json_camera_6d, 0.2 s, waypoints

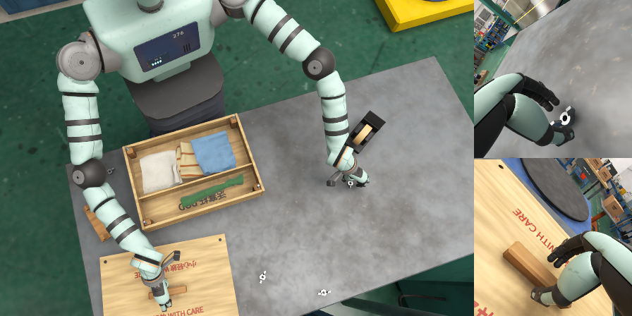R -220 422 1124, -1 31 95, 19 93 -30, 42, tips 13 12 104, 17 66 105, 3 67 105. L 402 84 1252, -1 31 95, -97 -25 7, 36, tips 13 -15 105, 18 -63 105, 3 -64 105. Base. Camera 2091, 1 -31 -95
{"right": {"position": [-0.220, 0.422, 1.124], "rotation": [0.982, -0.173, 0.069, 0.186, 0.935, -0.302], "gripper": 0.042, "thumb": [0.013, 0.012, 0.104], "index": [0.017, 0.066, 0.105], "middle": [0.003, 0.067, 0.105]}, "left": {"position": [0.402, 0.084, 1.252], "rotation": [-0.254, 0.919, -0.300, -0.967, -0.245, 0.067], "gripper": 0.036, "thumb": [0.013, -0.015, 0.105], "index": [0.018, -0.063, 0.105], "middle": [0.003, -0.064, 0.105]}, "base": [0.000, 0.000, 0.000]}

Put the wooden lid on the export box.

{"right": {"position": [-0.220, 0.426, 1.134], "rotation": [0.983, -0.173, 0.069, 0.186, 0.935, -0.303], "gripper": 0.042, "thumb": [0.013, 0.012, 0.104], "index": [0.017, 0.066, 0.105], "middle": [0.003, 0.067, 0.105]}, "left": {"position": [0.402, 0.087, 1.263], "rotation": [-0.255, 0.919, -0.301, -0.967, -0.245, 0.068], "gripper": 0.037, "thumb": [0.013, -0.015, 0.105], "index": [0.018, -0.063, 0.105], "middle": [0.003, -0.065, 0.105]}, "base": [0.000, 0.000, 0.000]}
